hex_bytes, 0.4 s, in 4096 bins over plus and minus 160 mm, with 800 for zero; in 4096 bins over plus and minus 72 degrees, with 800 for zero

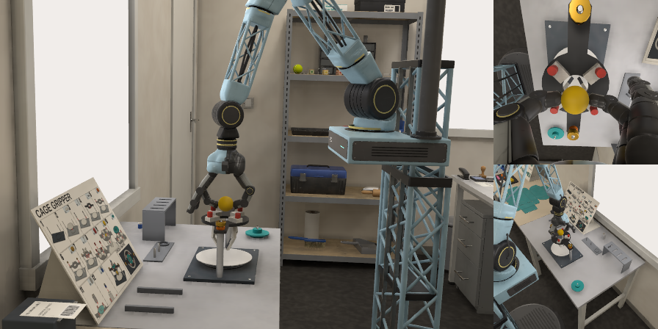R -53 392 1672, 0 100 -1, -100 0 6, 41, tips 0 -34 158, 30 100 175, 0 30 160, -30 95 176. Base. Camera 574, 0 15 99, 100 -3 0

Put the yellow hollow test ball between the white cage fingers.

801802934800800800D4C800800800800800800800800800800800800800800800
